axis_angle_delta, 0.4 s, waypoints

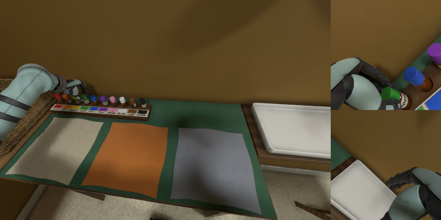R 423 -368 258, 0 0 -100, 100 0 0, 81, tips 13 -10 103, 18 89 104, 3 90 105. L 573 489 71, 3 1 -100, -100 -9 -3, 15, tips 13 -24 104, 17 -52 105, 3 -51 106. Base. Head 12 34. Camera 214 18 470, 63 17 -76, 19 -98 -5

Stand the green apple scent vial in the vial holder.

right position: 0.0 0.0 0.0; rotation: 0.96 -0.22 -0.19 0.1
left position: -0.1 -0.1 -0.8; gripper: 0.0; thumb: 0.2 -1.1 -0.3; index: 0.0 0.7 -0.2; middle: 0.1 0.5 -0.2
base: 0.0 0.0 0.0
